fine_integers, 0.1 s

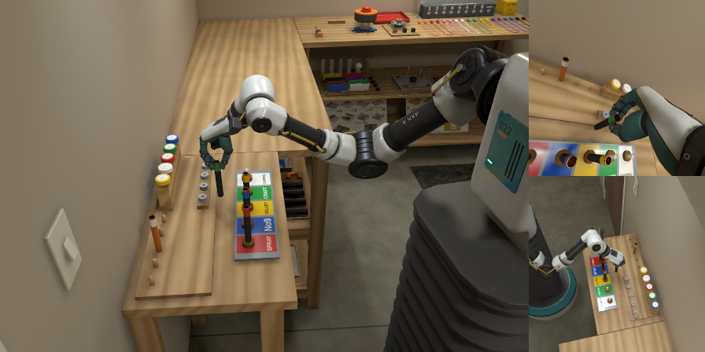R 520 -422 173, 2 0 -100, 90 -44 2, 8, tips 15 36 124, 24 59 125, 6 57 124, -10 42 56, -22 41 51. Base. Camera 544 519 784, -12 -81 -57, -99 17 -3
51961,-42172,17255,26545,16551,199,753,1459,3562,12377,2409,5891,12529,571,5740,12413,-1026,4184,5618,-2173,4129,5112,0,0,0

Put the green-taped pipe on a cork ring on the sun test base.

47853,-46244,16858,26945,15995,76,0,1582,4359,12151,2298,5361,12350,559,5445,12283,-1025,4349,5541,-2163,4208,5123,5,12,0
